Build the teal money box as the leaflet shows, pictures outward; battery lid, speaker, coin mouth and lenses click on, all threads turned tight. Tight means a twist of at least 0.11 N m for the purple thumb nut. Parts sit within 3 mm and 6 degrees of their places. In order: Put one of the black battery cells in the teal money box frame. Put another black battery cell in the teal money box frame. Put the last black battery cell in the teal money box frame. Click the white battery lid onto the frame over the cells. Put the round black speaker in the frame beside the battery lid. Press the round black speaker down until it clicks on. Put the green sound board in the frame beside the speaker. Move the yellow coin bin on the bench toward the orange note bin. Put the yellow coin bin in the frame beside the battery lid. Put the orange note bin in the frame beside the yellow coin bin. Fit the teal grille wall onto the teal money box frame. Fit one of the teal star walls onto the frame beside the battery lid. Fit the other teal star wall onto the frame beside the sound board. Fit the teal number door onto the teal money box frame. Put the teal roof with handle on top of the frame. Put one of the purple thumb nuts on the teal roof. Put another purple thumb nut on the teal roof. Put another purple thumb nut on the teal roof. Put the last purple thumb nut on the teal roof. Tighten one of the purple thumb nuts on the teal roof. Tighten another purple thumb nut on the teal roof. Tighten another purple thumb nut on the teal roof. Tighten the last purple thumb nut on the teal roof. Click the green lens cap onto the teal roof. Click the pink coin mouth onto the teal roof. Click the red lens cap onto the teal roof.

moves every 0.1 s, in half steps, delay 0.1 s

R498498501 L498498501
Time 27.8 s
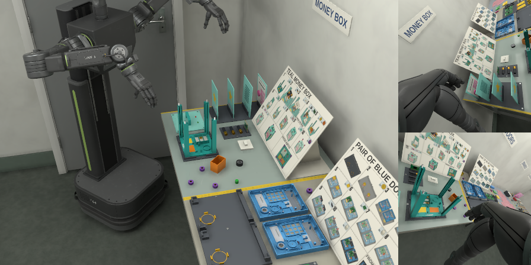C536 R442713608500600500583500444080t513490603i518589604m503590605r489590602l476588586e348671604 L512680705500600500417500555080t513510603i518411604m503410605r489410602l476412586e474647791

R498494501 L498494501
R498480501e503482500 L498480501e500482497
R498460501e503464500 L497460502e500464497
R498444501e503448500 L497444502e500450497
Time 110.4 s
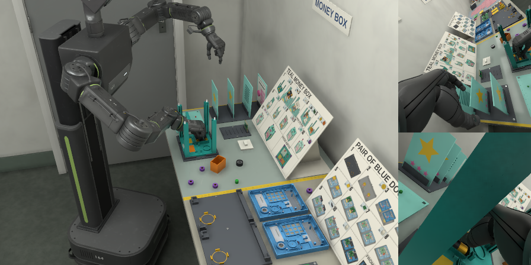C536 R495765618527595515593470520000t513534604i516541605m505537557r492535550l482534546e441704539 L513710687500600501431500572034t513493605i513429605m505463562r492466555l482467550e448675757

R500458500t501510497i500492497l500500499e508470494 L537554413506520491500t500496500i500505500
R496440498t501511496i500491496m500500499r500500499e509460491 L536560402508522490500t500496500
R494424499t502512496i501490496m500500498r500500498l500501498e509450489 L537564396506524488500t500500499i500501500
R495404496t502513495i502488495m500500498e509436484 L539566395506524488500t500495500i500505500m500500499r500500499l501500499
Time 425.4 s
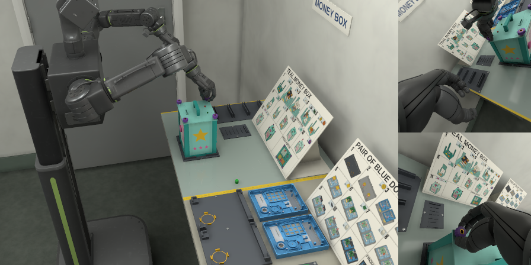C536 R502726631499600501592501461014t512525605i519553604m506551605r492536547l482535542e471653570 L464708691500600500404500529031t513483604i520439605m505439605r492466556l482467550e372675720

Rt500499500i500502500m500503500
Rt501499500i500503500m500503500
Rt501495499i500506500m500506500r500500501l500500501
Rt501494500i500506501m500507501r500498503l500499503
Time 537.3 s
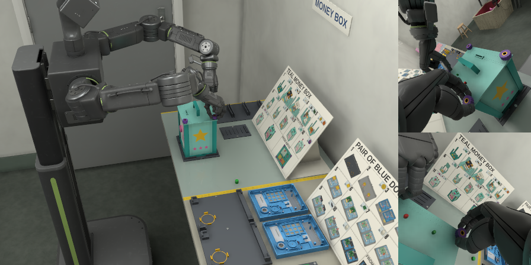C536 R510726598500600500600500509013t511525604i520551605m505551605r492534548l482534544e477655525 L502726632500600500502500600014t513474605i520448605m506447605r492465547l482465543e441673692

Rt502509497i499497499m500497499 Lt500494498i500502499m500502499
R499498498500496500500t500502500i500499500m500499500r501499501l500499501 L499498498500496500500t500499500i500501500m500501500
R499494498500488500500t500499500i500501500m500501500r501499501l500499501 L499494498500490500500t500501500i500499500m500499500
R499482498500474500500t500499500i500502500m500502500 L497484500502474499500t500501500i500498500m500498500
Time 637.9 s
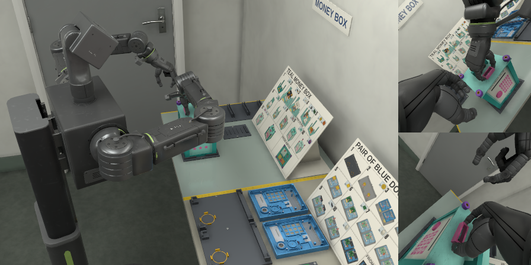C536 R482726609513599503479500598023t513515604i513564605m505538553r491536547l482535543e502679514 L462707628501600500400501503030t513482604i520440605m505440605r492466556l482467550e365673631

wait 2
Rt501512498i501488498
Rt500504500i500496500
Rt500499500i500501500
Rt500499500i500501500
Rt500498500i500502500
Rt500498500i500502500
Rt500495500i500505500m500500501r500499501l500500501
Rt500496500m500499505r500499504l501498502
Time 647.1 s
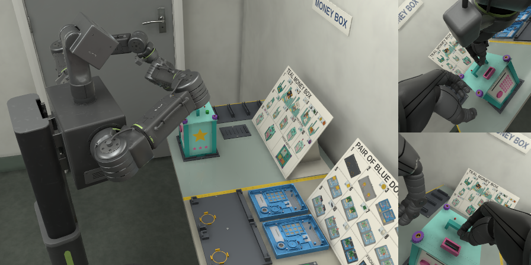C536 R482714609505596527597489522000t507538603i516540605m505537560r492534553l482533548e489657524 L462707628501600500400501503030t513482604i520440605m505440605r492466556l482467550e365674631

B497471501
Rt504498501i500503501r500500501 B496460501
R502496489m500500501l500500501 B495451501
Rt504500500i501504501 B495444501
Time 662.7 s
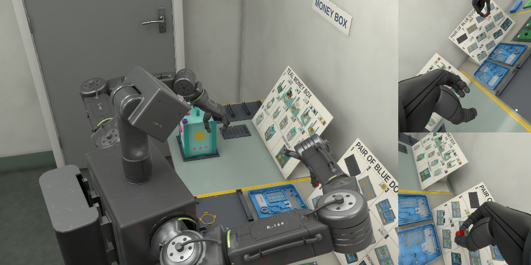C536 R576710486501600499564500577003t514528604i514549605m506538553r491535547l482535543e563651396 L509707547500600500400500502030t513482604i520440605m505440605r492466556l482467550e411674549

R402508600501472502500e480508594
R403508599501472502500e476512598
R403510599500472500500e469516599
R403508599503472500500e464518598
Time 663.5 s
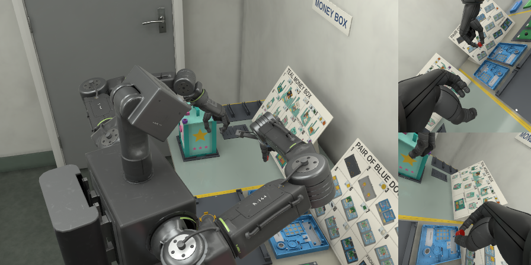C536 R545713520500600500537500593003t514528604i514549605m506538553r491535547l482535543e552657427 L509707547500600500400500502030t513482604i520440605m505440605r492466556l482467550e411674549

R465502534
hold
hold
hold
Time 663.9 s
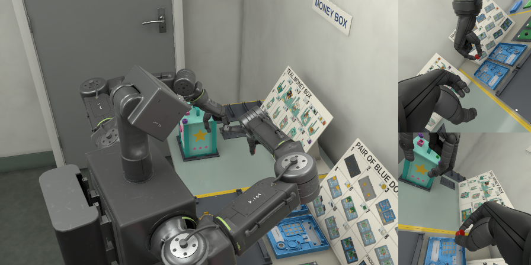C536 R539714527501600500531500595003t514528604i514549605m506538553r491535547l482535543e550661431 L509707547500600500400500502030t513482604i520440605m505440605r492466556l482467550e411674549

hold
hold
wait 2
R501498494
hold
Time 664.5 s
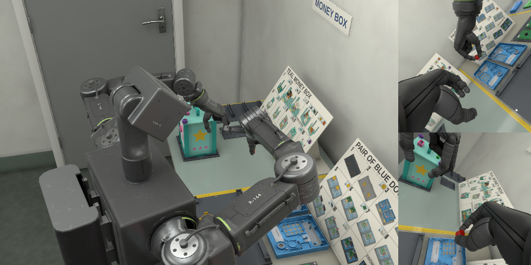C536 R539714527501600500531500595003t514528604i514549605m506538553r491535547l482535543e550661431 L509707547500600500400500502030t513482604i520440605m505440605r492466556l482467550e411674549

hold
hold
B499501500
B494508500
B486520499
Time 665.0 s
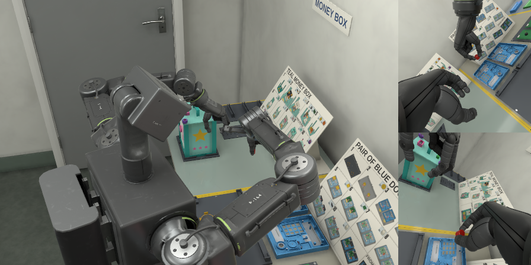C536 R539714527500600500531500595003t514528604i514549605m506538553r491535547l482535543e549661432 L508707547500600500400500502030t513482604i520440605m505440605r492466556l482467550e410674550

B478531499
B474537499
B475536499
B481527499
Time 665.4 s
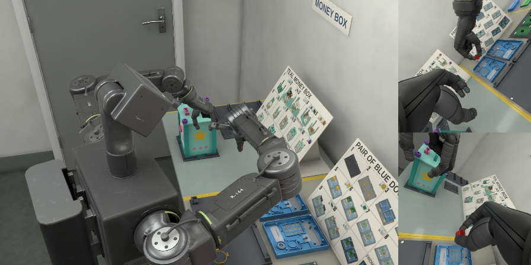C536 R524713534501600500531499595003t514528604i514549605m506538553r491535547l482535543e533661440 L493707554501600500400501503030t513482604i520440605m505440605r492466556l482467550e394674558

B490513499
B499506499
B504509500
B506517500
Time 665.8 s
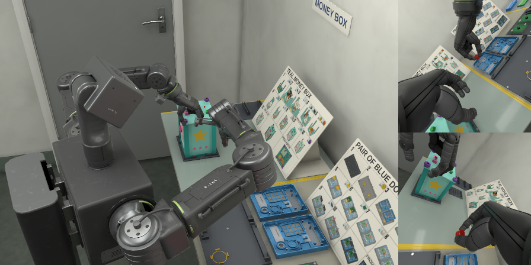C536 R519713537500600501531499595003t514528604i514549605m506538553r491535547l482535543e530661442 L489706557500600500400500503030t513482604i520440605m505440605r492466556l482467550e392673562

B507527500
B509535500
B511542500
B512547500
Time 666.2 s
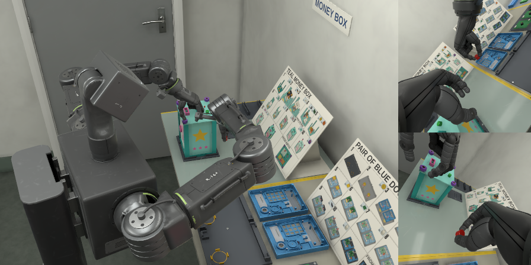C536 R516713551501600500531500595003t514528604i514549605m506538553r491535547l482535543e526661458 L485707571501600500400501503030t513482604i520440605m505440605r492466556l482467550e388674576

B513552500
B515555500
B515556500
B515557500
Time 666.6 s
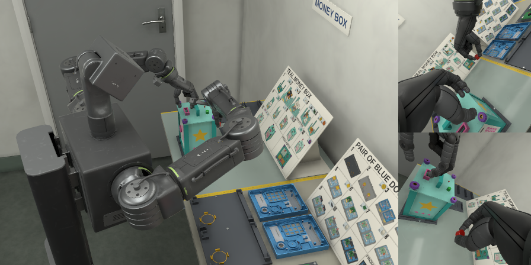C536 R511714574501600500531500595003t514528604i514549605m506538553r491535547l482535543e521661481 L481707594500600500400500503030t513482604i520440605m505440605r492466556l482467550e383674600

B515557500
B515555500
B513551501
B512547501
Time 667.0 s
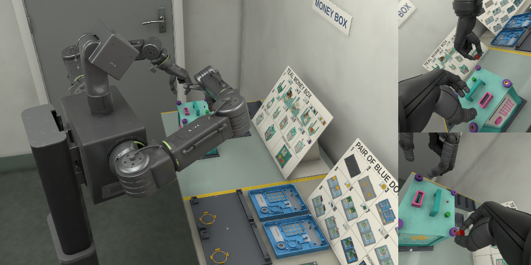C536 R506714599501600500531500595003t514528604i514549605m506538553r491535547l482535543e516661505 L475707619501600500400501503030t513482604i520440605m505440605r492466556l482467550e378674624

B511541500
B509534499
B507527500
B505519500
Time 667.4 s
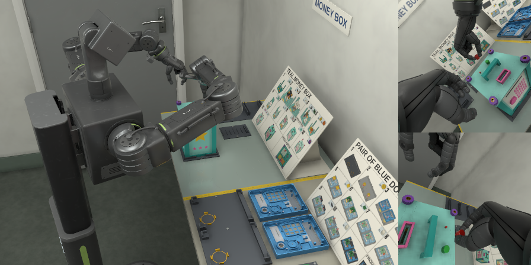C536 R502714616501600500531500595003t514528604i514549605m506538553r491535547l482535543e513661520 L472707636501600500400501503030t513482604i520440605m505440605r492466556l482467550e374674640

B503510500
hold
hold
hold
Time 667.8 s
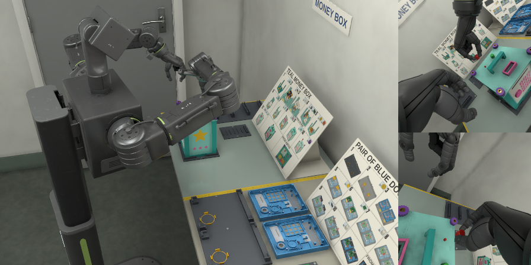C536 R501714619501600500531500595003t514528604i514549605m506538553r491535547l482535543e513661523 L471707639500600500400500503030t513482604i520440605m505440605r492466556l482467550e374674643

hold
hold
hold
Rt500513496i501489496r500501500
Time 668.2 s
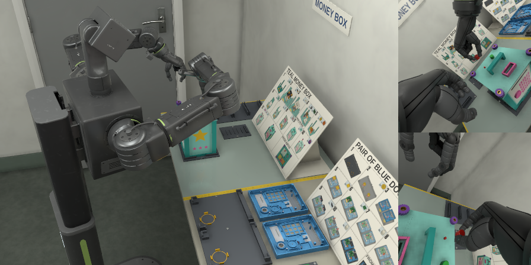C536 R501714619501600500531500595003t514528604i514549605m506538553r491535547l482535543e512661524 L471707639501600500400501503030t513482604i520440605m505440605r492466556l482467550e374674642

hold
hold
hold
hold
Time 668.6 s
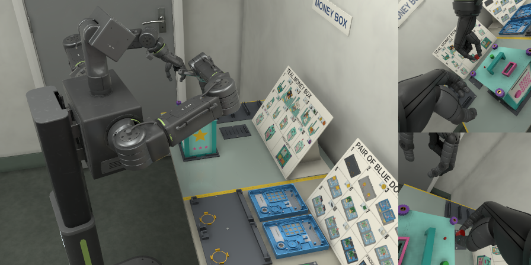C536 R501714619501600500531500595003t512528604i513549605m506538553r491536547l482535543e512661523 L471707639500600500400500503030t513482604i520440605m505440605r492466556l482467550e374674642

R496516501e499520506
R493530500e502542506
R492540503500498500500e501560509
R492538503e500558507
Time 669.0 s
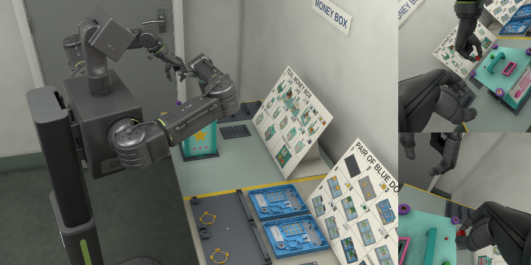C536 R501717620500600500531500595003t512528604i513549605m506538553r491536547l482535543e513666524 L471707639501600500400501503030t513482604i520440605m505440605r492466556l482467550e374674643

R494526502e497542510
hold
hold
Rt503513496
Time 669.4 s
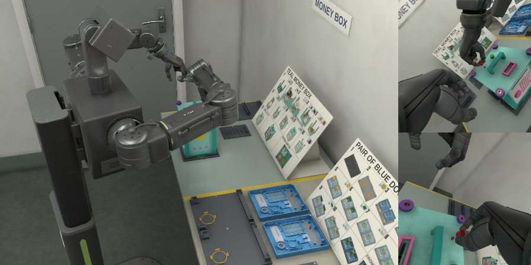C536 R500721620500600500530500595003t512528604i513549605m506538553r491536547l482535543e513671525 L471707639500600500400500503030t513482604i520440605m505440605r492466556l482467550e374674643

R499498496
hold
R499504496
R499514496501500502500
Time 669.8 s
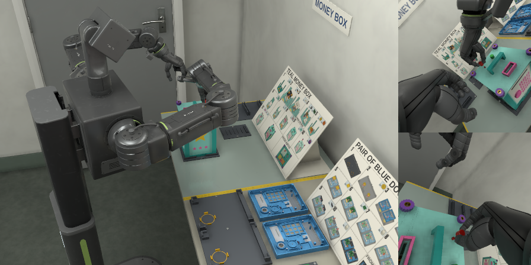C536 R500721620500600500530500595003t514528604i513549605m506538553r491536547l482535543e513671525 L471707639500600500400500503030t513482604i520440605m505440605r492466556l482467550e374674643

R499522496e502530499 Le501498502
R499524496e500536500
R499520496e498534501
R499518496
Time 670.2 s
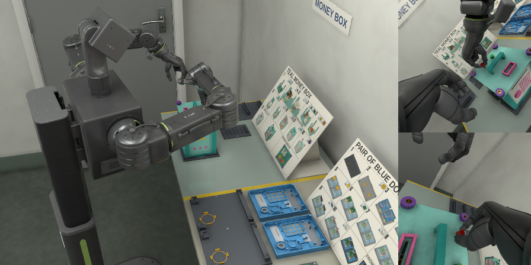C536 R500724620500600500530500595003t514528604i513549605m506538553r491536547l482535543e513676524 L471707639501600500400501503030t513482604i520440605m505440605r492466556l482467550e374674643

R499514496
Rt500512496
hold
hold
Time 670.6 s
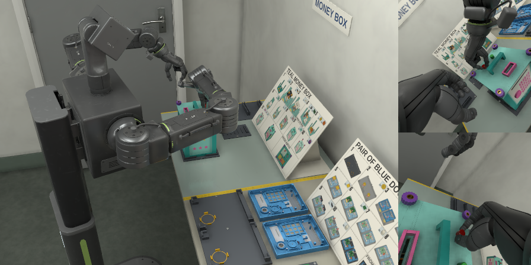C536 R500726620500600500530500595003t513528604i513549605m506538553r491536547l482535543e513678524 L471707639501600500400501503030t513482604i520440605m505440605r492466556l482467550e374673642

Rt501506498i501494498
Rt501500500i500500501
Rt501499500i500501500
Rt501498500i500502500
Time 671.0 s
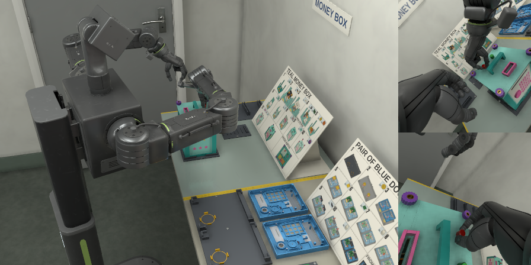C536 R500727620500600501530500595004t513527604i513550606m506538553r491536547l482535543e513678524 L471707639501600500400501503030t513482604i520440605m505440605r492466556l482467550e374673642

Rt500498500
Rt500498500i499503500
Rt499496500i499506500m500499504r500500501l500500502
Rt499496500i499507500r500498505l500499503
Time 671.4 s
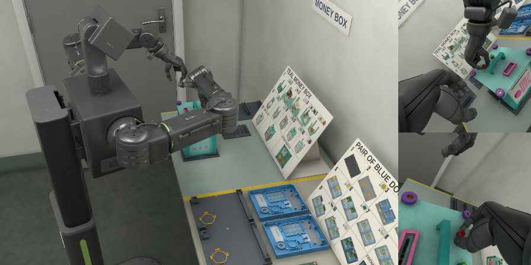C536 R500727620500600501530500595007t514525605i513551605m506538553r491536547l482535543e513678524 L471707639500600500400500503030t513482604i520440605m505440605r492466556l482467550e374673642

Rt499496500i499507500m500499507r500499504l501498505
Rm500500504
R499492498i500504500m500501503r500498503l500500503
R499482496i500502500m500500502r500498503l500500501
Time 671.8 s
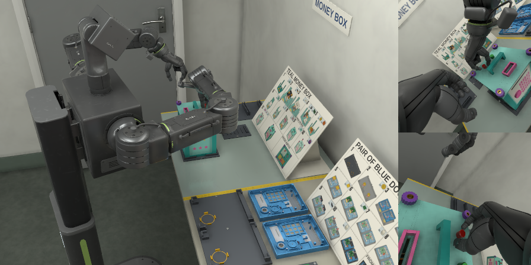C536 R500727620500600500530500595013t513522604i512557605m506537559r491535551l482533548e513678524 L471707639501600500400501503030t513482604i520440605m505440605r492466556l482467550e374673642

R499472496t500503500i501498500m499500503r500499504l500500502
R498468494t500508499i501492499m500499501r500501501l501500501
R499472496t500502500i500498500m500500502r500501501l501500502
Rt500502500i500498500m500500501l500500501
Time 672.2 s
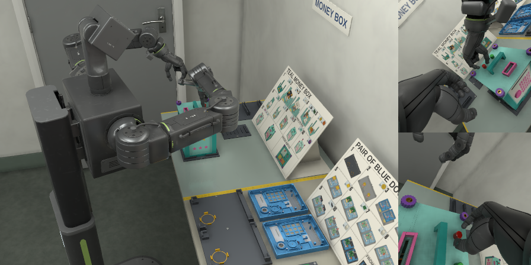C536 R500723620500600500530500595008t513525604i513555605m505536561r491533555l482533549e513676524 L471707639500600500400500503030t513482604i520440605m505440605r492466556l482467550e374673642

Rt500497500i499502500r500500501
Rt500498500
R498498497t500504500i500496500
Rt500504500i500496500
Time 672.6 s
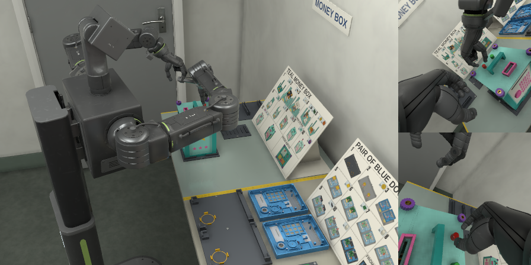C536 R500721620500600500530500595009t513524604i513555605m505536562r492533556l482533550e513675524 L471707639500600500400500503030t513482604i520440605m505440605r492466556l482467550e374673642

Rt500504500
Rt500504500i501496500
Rt500504500i500496500
hold
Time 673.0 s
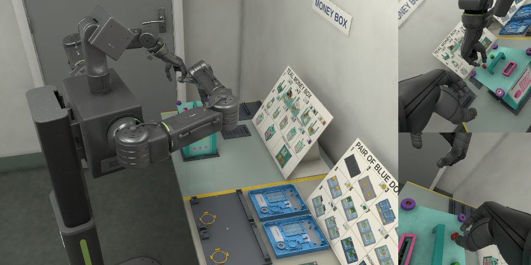C536 R500721620500600500530500595001t513529604i513550605m505536562r492533556l482533550e513675524 L471707639500600500400501503030t513482604i520440605m505440605r492466556l482467550e374673642

Rt500504500i500496500
Rt500504500i501496500
Rt500504500i501496500
Rt500504500i501495500
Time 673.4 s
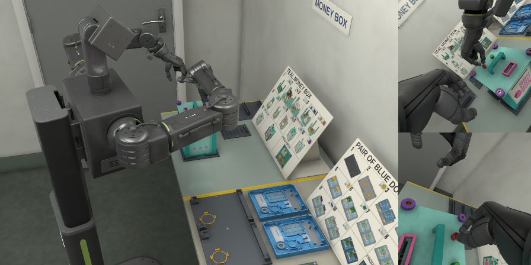C536 R500721620500600500530500595000t513534604i514546605m505536562r492533556l482533550e513675524 L471707639500600500400501503030t513482604i520440605m505440605r492466556l482467550e374673642

Rt500501499i500498499
Rt501507498i501493498m500500499r500500499l501500499
Rt501512496i502487495m500500497r500500497l501500498
Rt501511497i501492497
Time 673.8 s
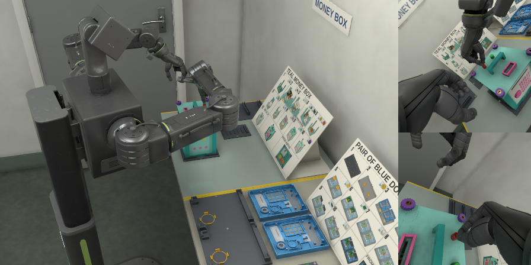C536 R500721620500600500530500595000t513534605i515541605m505537561r492533555l482533549e513675524 L471707639500600500400500503030t513482604i520440605m505440605r492466556l482467550e374673642

Rt500505500i500499500m500500497l500500498
Rt501503500i500502501m500500499r500501499
Rm500500501r500501500l500500501
Rt501505498i501498499m500500502r500500501
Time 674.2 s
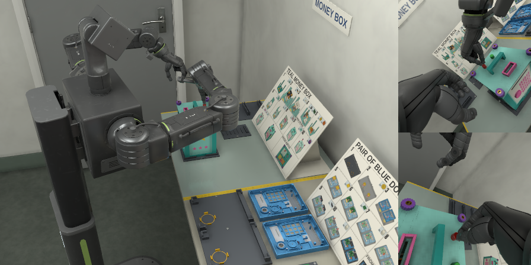C536 R500721620500600500530500595000t512534606i514544606m505537559r492534553l482533548e513675524 L471707639500600500400501503030t513482604i520440605m505440605r492466556l482467550e374673642

R500506497
R502514499t500505498i500496498r500500501
R501522502t500506498i500494498m500500499r500500499l500500499
R500524500m500500498r500501498l500500498
